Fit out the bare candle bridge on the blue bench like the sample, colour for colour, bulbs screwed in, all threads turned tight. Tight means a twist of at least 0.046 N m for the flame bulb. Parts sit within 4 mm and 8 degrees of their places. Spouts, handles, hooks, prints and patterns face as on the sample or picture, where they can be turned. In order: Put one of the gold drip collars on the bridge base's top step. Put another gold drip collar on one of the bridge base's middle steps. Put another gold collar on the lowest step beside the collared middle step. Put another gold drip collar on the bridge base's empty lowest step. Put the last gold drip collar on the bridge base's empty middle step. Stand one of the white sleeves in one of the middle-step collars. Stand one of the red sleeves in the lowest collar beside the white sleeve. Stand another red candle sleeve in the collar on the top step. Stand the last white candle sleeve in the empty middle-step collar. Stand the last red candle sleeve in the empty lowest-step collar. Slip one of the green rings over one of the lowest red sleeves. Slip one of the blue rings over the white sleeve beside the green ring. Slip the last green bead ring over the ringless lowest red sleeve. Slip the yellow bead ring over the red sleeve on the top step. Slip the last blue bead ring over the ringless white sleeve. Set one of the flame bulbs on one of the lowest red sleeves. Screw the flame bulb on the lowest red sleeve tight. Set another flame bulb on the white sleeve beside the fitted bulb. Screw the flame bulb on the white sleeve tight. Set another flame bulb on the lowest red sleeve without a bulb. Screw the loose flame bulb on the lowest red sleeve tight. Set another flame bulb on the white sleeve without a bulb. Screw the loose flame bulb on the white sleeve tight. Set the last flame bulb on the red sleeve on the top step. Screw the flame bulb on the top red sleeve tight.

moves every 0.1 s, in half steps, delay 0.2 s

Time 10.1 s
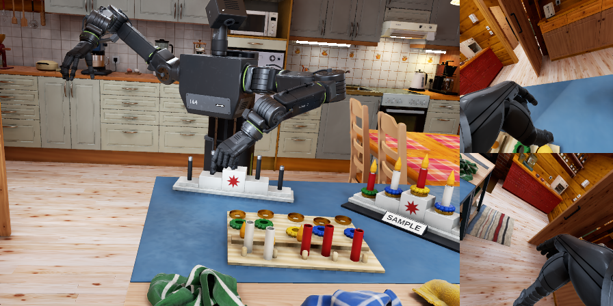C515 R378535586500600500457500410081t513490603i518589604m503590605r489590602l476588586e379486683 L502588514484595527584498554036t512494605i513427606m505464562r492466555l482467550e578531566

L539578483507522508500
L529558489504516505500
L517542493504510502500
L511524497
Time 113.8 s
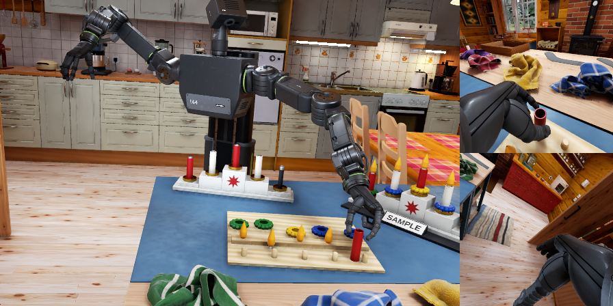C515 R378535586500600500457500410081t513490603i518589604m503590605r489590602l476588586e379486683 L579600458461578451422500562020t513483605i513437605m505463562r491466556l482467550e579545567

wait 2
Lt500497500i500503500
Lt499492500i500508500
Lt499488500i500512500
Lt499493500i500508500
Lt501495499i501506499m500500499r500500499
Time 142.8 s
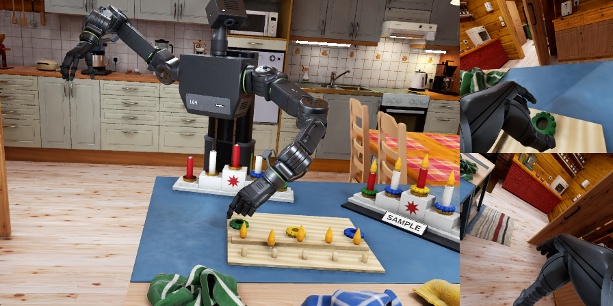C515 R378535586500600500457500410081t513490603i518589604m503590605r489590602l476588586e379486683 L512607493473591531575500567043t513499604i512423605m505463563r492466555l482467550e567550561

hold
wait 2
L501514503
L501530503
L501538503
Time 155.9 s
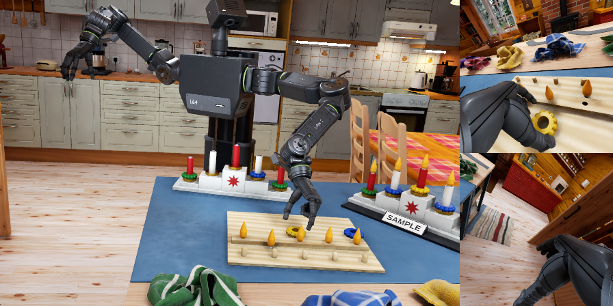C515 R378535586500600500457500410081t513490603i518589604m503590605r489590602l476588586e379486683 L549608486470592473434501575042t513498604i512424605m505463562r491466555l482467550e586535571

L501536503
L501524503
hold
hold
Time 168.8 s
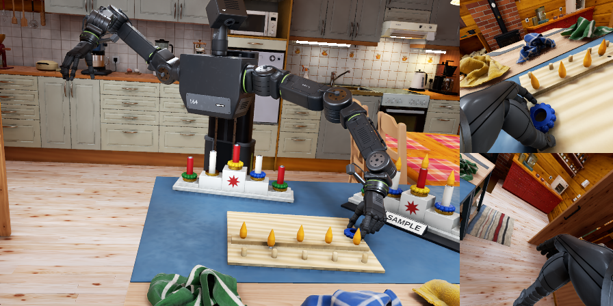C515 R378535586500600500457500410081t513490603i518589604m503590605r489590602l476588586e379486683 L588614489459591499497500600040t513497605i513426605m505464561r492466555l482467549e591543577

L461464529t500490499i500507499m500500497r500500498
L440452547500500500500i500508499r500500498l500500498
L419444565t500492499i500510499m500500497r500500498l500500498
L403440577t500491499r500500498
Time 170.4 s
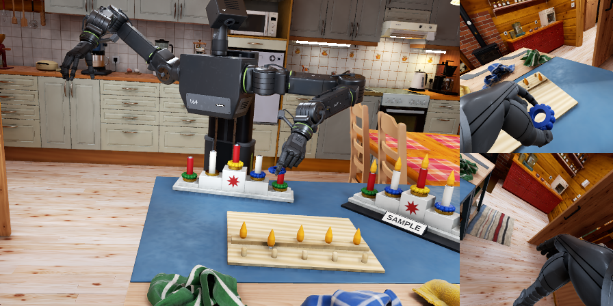C515 R378535586500600500457500410081t513490603i518589604m503590605r489590602l476588586e379486683 L537585528461592508520500598031t513491604i513431605m505463553r492465547l482465543e608532604

L424464552501602503500
L430468549501602503500
L434470546501602503500
L434472546501602503500
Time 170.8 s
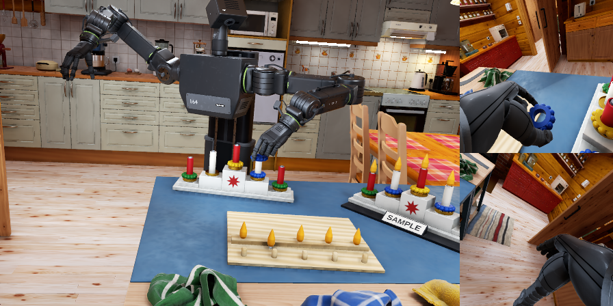C515 R378535586500600500457500410081t513490603i518589604m503590605r489590602l476588586e379486683 L525579537470592526565499576031t513491604i513431605m505463553r491465547l482465543e605532598

L435474544501600503500
Re502500496 L434476546501600503500e430500407
L435478549502600501500e421496407
L432480549500600500500e411494408
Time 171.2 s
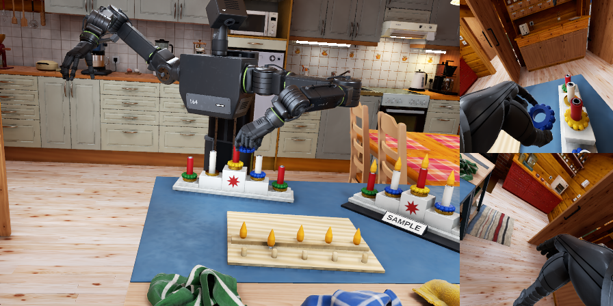C515 R378535586500600500457500410081t513490603i518589604m503590605r489590602l476588586e379486683 L514575545490591539597500525031t513491604i513431605m505463553r491465547l482465543e596533582

L427484554500598500500e404494409
Re500500496 L423488558500596500500e392480414
L421498562500592500500e387464423
L423508563500586500500e383452431
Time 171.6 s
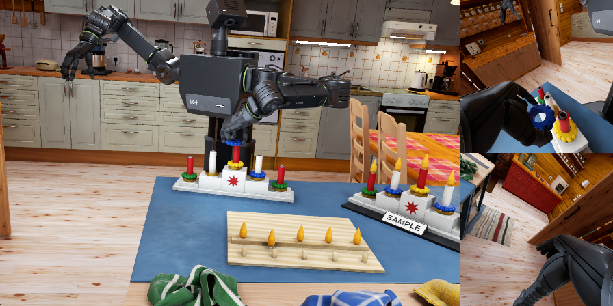C515 R378535586500600500457500410081t513490603i518589604m503590605r489590602l476588586e379486683 L505573552509591539598500478031t513491604i512431605m505463553r491465547l482465543e586533571

L434526555500572500500e391460445
L448540545500558500500e402470458
L466544529500542500500e428486472
L481538517500530500500e449496481
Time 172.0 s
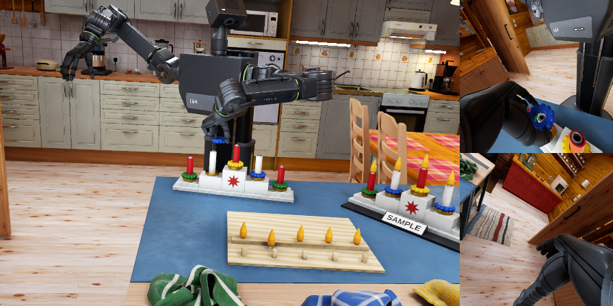C515 R378536586500600500457500410081t513490603i518589604m503590605r489590602l476588586e379486683 L493576561527591531576500435031t513491604i512431605m505463553r491465547l482465543e565526558

L493524508500518500500e467498489
hold
hold
hold
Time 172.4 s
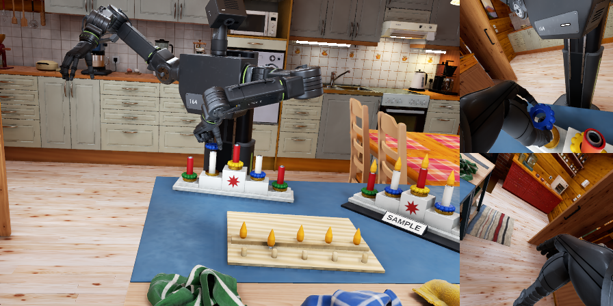C515 R378535586500600500457500410081t513490603i518589604m503590605r489590602l476588586e379486683 L490580563531591527567500426031t513491604i512431605m505463553r491465547l482465543e559525556

hold
L501502503501500498500
L503506504
L503508504502500496500e492496498
L501508503e488488498
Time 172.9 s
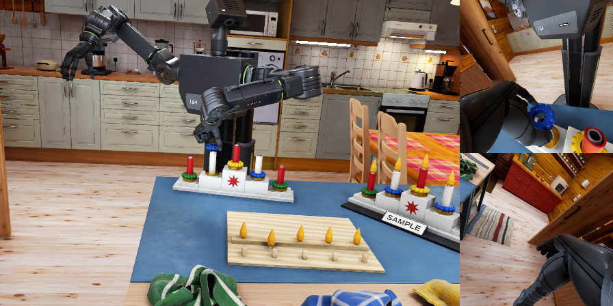C515 R378535586500600500457500410081t513490603i518589604m503590605r489590602l476588586e379486683 L490581563531591527566500425031t513491604i512431605m505463553r491465547l482465543e558525556

L502508501e489484499
L502508501e489486499
L502510501
L501508503
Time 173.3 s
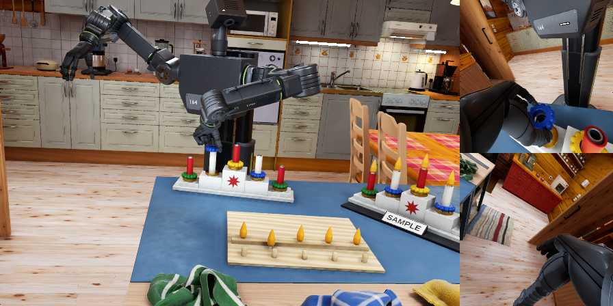C515 R378535586500600500457500410081t513490603i518589604m503590605r489590602l476588586e379486683 L491583563532590528566499425031t513491604i512431605m505463553r491465547l482465543e557523556

hold
hold
hold
hold
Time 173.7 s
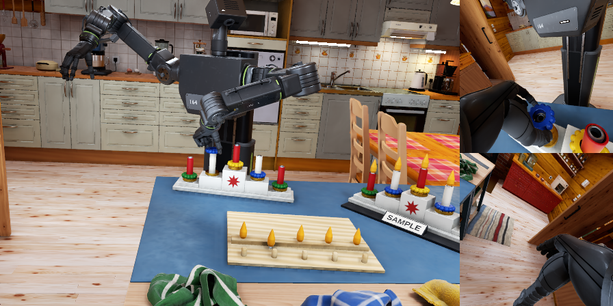C515 R378535586500600500457500410081t513490603i518589604m503590605r489590602l476588586e379486683 L491584563532590528566499425031t513491604i512431605m505463553r491465547l482465543e556523556

hold
hold
L504500502
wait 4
L502508501
L502520501
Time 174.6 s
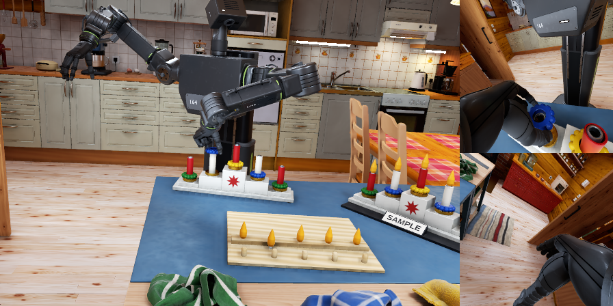C515 R378535586500600500457500410081t513490603i518589604m503590605r489590602l476588586e379486683 L491584563532590528566499425031t513491604i512431605m505463553r491465547l482465543e556523556

L502536501
L502548501
L502556501
L502558501
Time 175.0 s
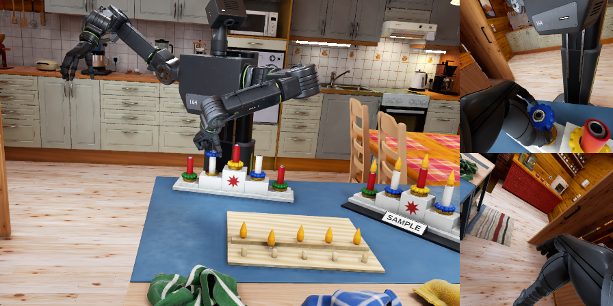C515 R378535586500600500457500410081t513490603i518589604m503590605r489590602l476588586e379486683 L491588563532590528566499425031t513491604i512431605m505463553r491465547l482465543e556525555

L501554503e487524495
L501546503e489520496
L501534503e490514497
L502522501e492508498
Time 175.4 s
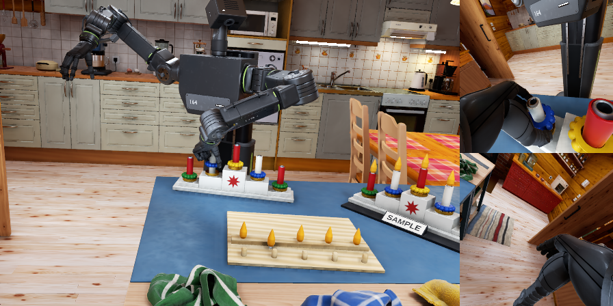C515 R378535586500600500457500410081t513490603i518589604m503590605r489590602l476588586e379486683 L491596563532590528566500425031t513491604i512431605m505463553r491465547l482465543e555529555

L502512501
hold
hold
hold
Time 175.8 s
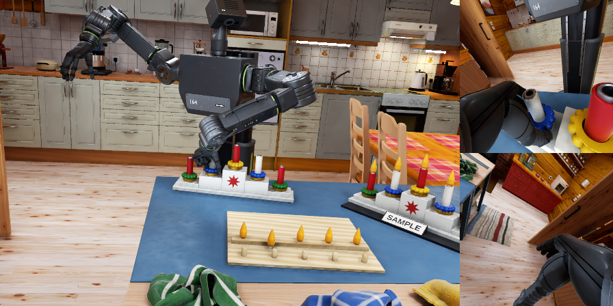C515 R378535586500600500457500410081t513490603i518589604m503590605r489590602l476588586e379486683 L491600563532590528566499425031t513491604i512431605m505463553r491465547l482465543e553530554

Lt500493500i501507500r500499500
Lt500498500i500502500
Lt500501500i500499500r500501500
Lt500501500i500499500r500501500
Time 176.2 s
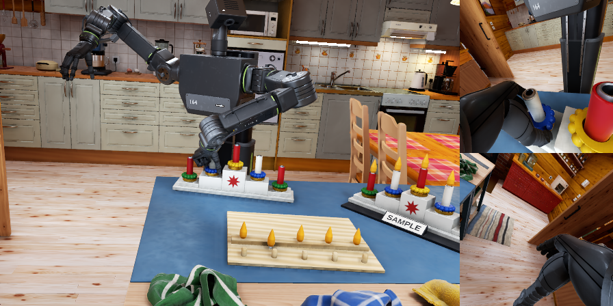C515 R378535586500600500457500410081t513490603i518589604m503590605r489590602l476588586e379486683 L491600563532590528566499425032t512491604i513431605m505463553r491464547l482465543e553530554

Lt500502500i500498500
Lt500502500i500498500
Lt500505500i500495500m500500501r500500501l500501501
Lt500505500i500495500m500501505l500500502
Li500496500m500502506r500501505l500502504
Lm500501506r500501504l500501502
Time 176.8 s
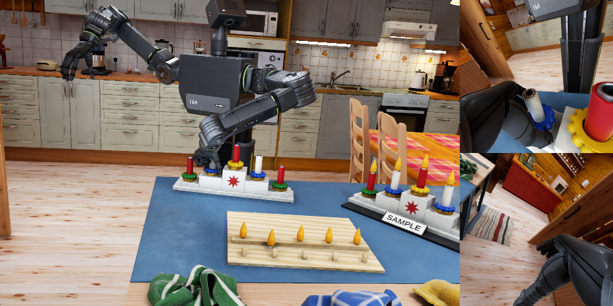C515 R378535586500600500457500410081t513490603i518589604m503590605r489590602l476588586e379486683 L491600563532590528566499425037t512494604i513427605m505463553r491465548l482465543e553530554

L501496503m500500505l501502504
L501484503r500500502l501501503
L501468503l501501503
L502446501r500500502
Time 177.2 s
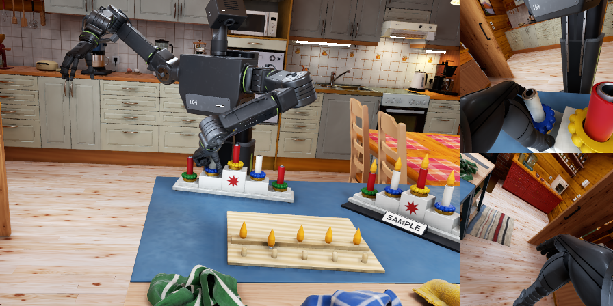C515 R378535586500600500457500410081t513490603i518589604m503590605r489590602l476588586e379486683 L491600563532590528566499425042t512498604i512424605m505464560r492466552l482467546e553530554

L502426501m500500501r500500502l500500501
L502412501e512460507
L501408503e510454508
L501412503r500500501
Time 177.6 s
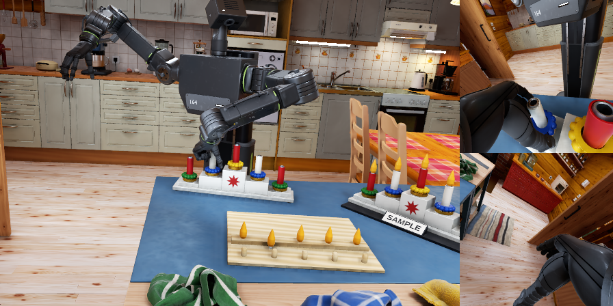C515 R378535586500600500457500410081t513490603i518589604m503590605r489590602l476588586e379486683 L491592563532591528566499425042t512498604i512424605m505464562r492466554l482468549e556526555

L501424503
L501440503e503468506
L502458501e497468505
L502474501
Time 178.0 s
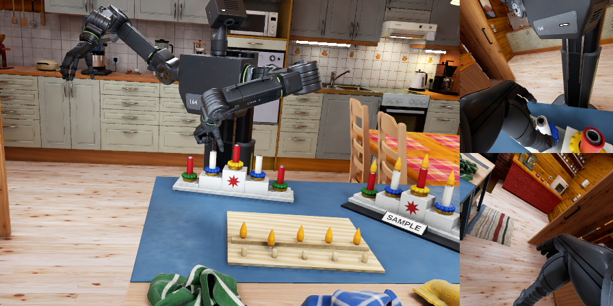C515 R378535586500600500457500410081t513490603i518589604m503590605r489590602l476588586e379486683 L491580563532591528566499425042t512498604i512424605m505464562r492466555l482468550e557521556

hold
hold
hold
hold
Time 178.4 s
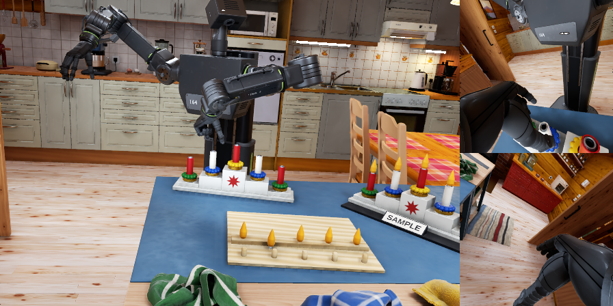C515 R378535586500600500457500410081t513490603i518589604m503590605r489590602l476588586e379486683 L491574563532590528566499425042t512498604i512424605m505464562r492466555l482468550e557517557

hold
Lt500501500i501498500m500500503
Lt500505500i503494500m499496518
Lt500509500i505490500m499477537
Lt500511499i505491500m500456539
Li505493499m501452525
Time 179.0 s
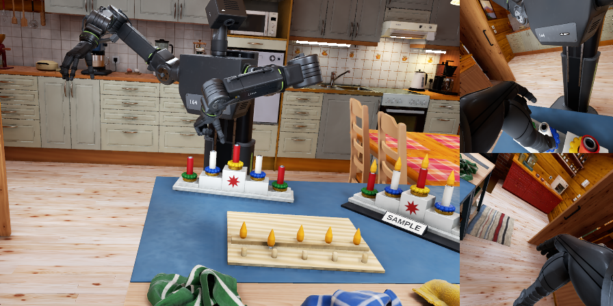C515 R378535586500600500457500410081t513490603i518589604m503590605r489590602l476588586e379486683 L491574563532590528566499425051t512503604i515418605m504461580r492466555l482468550e557517557

Lm501467507
Lm501483499
hold
L503500499t500498501i500503501m500504500
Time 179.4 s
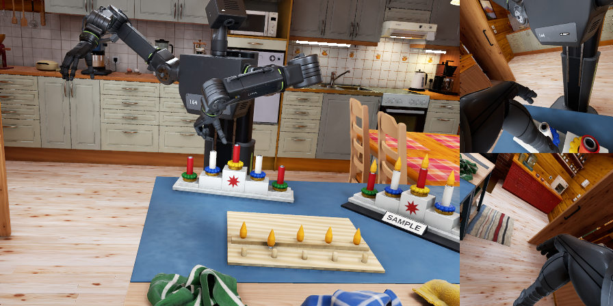C515 R378535586500600500457500410081t513490603i518589604m503590605r489590602l476588586e379486683 L491574563532590528566499425081t512510603i520411604m505415605r492466555l482468550e557517557

L505500487499494502500t500492501i500509501m500511500
L510500469498488504500t500489501i500512501m500513501
L516504445495476504500t500489501i500511500m500513500
L524510422494466506500i500510499m500512500e524508506
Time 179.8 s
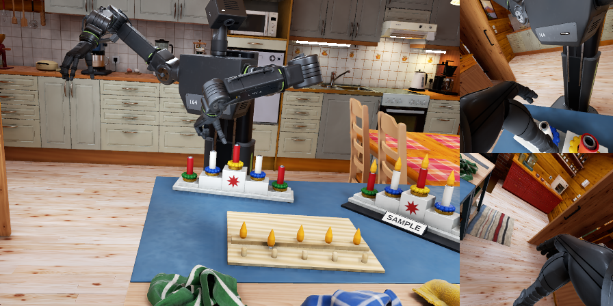C515 R378535586500600500457500410081t513490603i518589604m503590605r489590602l476588586e379486683 L491574562532591528567499426076t512507604i520417606m505419605r492466555l482468550e557517557

L530520400492452507500t500496499i500511500m500512500
L535524382489440508500t500496498i500512500m500511500
L539530375485426506500t500493499i500511500m500505500
L539530373483416507500t500489500i500505500m500504500
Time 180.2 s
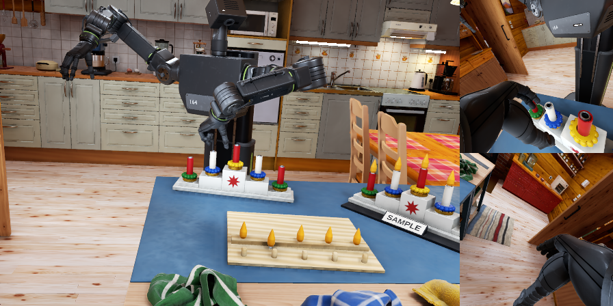C515 R378535586500600500457500410081t513490603i518589604m503590605r489590602l476588586e379486683 L494576550523592531580500440052t512497605i520431605m505434605r492466555l482467550e561518558

L538530380481410506500t500488500i500504500m500502500
L537528386479408505500t500497500m500503500
L533526393478406502500t501494499i500506499m500505499r500500498l500499498
L531524396478406499500t500498500i500501500m500501500r500499500l500500501e540516519
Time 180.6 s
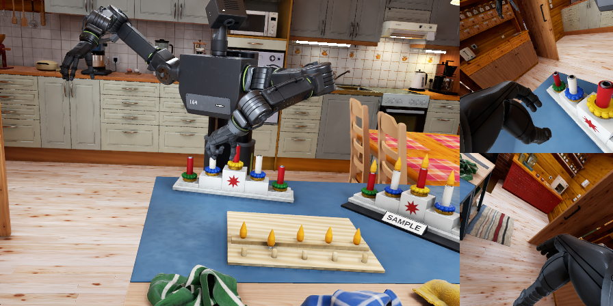C515 R378535586500600500457500410081t513490603i518589604m503590605r489590602l476588586e379486683 L500582528505596529599499486033t512485605i520439605m505439605r492466555l482467550e570523561

L530524400479406497500t500496500i500501500m500501500r500499500l500500501
L528524399478406495500t500493499i500501500m500502500r500500499l500500499
L527526396479406493500t500499500i500498500m500498500r500500501l501500500e504500502
L527526392480406491500i500498500e487504491
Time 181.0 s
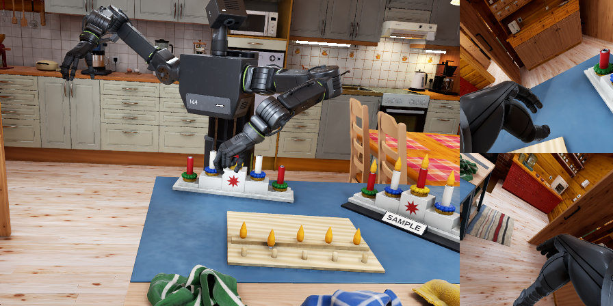C515 R378535586500600500457500410081t513490603i518589604m503590605r489590602l476588586e379486683 L504586514495598520595499530029t513482604i520441605m505441605r492466555l482467550e575524564

L527528383481410489500r500500501e468506480
L528532378483414489500l500500501e447508469
L527532380486424488500
L524530390490436490500
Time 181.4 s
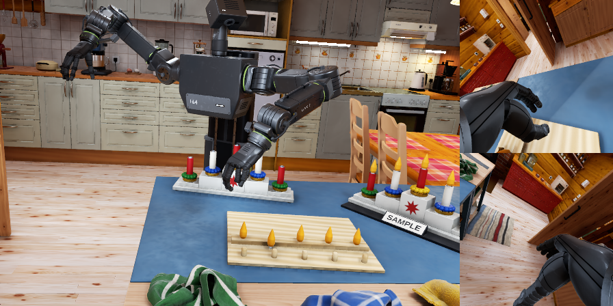C515 R378535586500600500457500410081t513490603i518589604m503590605r489590602l476588586e379486683 L509591493495600507566498576029t513481604i520440605m505439605r492466555l483467550e572525562

L520526406491450491500e428526465
L517524423492462493500e437530473
L513522443494472494500e448530478
L509518459496480495500
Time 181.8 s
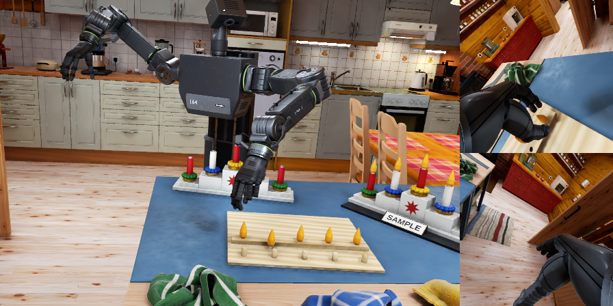C515 R378535586500600500457500410081t513490603i518589604m503590605r489590602l476588586e379486683 L512595479498600502542499591030t513481604i520440605m505439605r492466555l482467550e564527558

L504512477
hold
hold
hold
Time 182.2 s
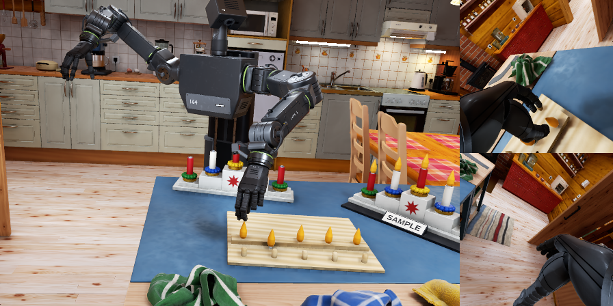C515 R378535586500600500457500410081t513490603i518589604m503590605r489590602l476588586e379486683 L514598472500600501532500595030t513481604i520440605m505439605r492466555l482467550e558530556

L501498503
hold
L501500503
L501514503
L499530502
L499546502
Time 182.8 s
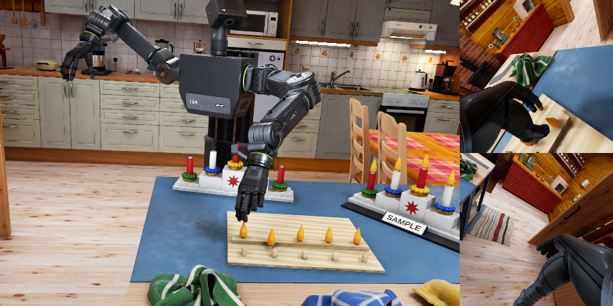C515 R378535586500600500457500410081t513490603i518589604m503590605r489590602l476588586e379486683 L514599472500600500532500595030t513481604i520440605m505439605r492466555l482467550e557531555

L499554502
L501550503
L501540503
hold
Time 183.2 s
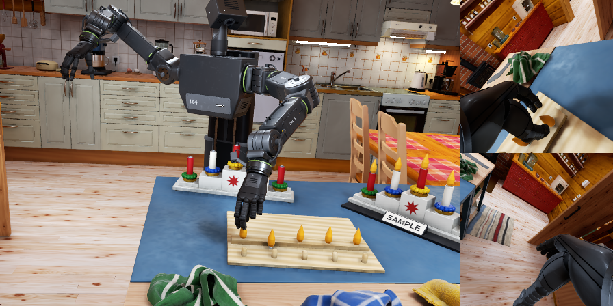C515 R378535586500600500457500410081t513490603i518589604m503590605r489590602l476588586e379486683 L513604472500600500532500595030t513481604i520440605m505439605r492466555l482467550e555534555

L501510503
hold
hold
hold
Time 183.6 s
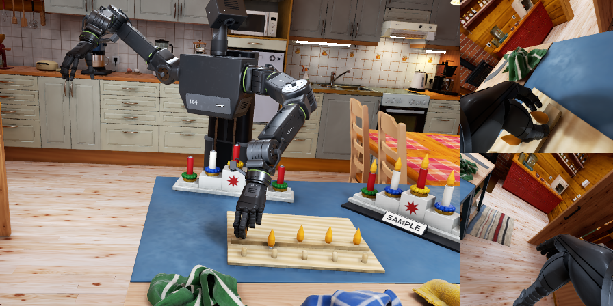C515 R378535586500600500457500410081t513490603i518589604m503590605r489590602l476588586e379486683 L513610472500600500532500595030t513481604i520440605m505439605r492466555l482467550e554537555

Lt500497500i500502500m500502500
Lt500495500i500505500m500505500
hold
Lt500496500i500505500m500505500
Lt500496500i500505500m500505500
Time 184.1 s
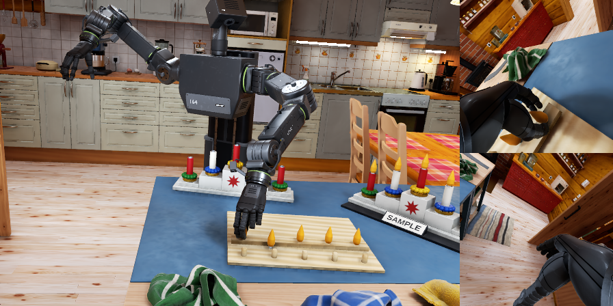C515 R378535586500600500457500410081t513490603i518589604m503590605r489590602l476588586e379486683 L513610472500600500532500595024t513478604i520443605m505442605r492466555l482467550e554537555

Li500505500m500505500
Lt500497500i500505500m500505500
Li500505500m500505500
Lt500499500i500501500m500501500
